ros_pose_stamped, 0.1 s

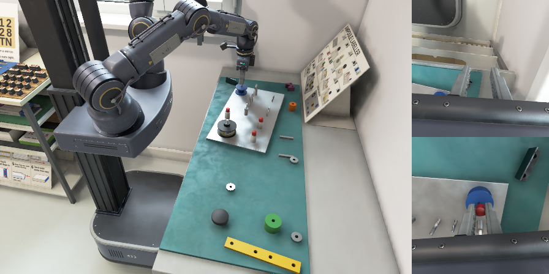R 438 279 84, 0 1 -100, 4 100 1, 15. L 233 417 190, -1 0 -100, 0 100 0, 32. Base. Camera 461 -833 714, -12 74 -66, 99 16 0
right_pose: {position: {x: 0.4379, y: 0.2787, z: 0.0843}, orientation: {x: -0.022, y: -1.000, z: -0.003, w: 0.002}}
right_gripper: {position: 0.0151}
left_pose: {position: {x: 0.2332, y: 0.4172, z: 0.1900}, orientation: {x: -0.002, y: -1.000, z: 0.001, w: 0.003}}
left_gripper: {position: 0.0320}
base: {forward: 0.0000, left: 0.0000, turn_left: 0.000}

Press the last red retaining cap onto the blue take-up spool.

right_pose: {position: {x: 0.4382, y: 0.2790, z: 0.0831}, orientation: {x: -0.021, y: -1.000, z: -0.004, w: 0.001}}
right_gripper: {position: 0.0002}
left_pose: {position: {x: 0.2331, y: 0.4171, z: 0.1900}, orientation: {x: -0.002, y: -1.000, z: 0.001, w: 0.003}}
base: {forward: 0.0001, left: 0.0000, turn_left: 0.000}
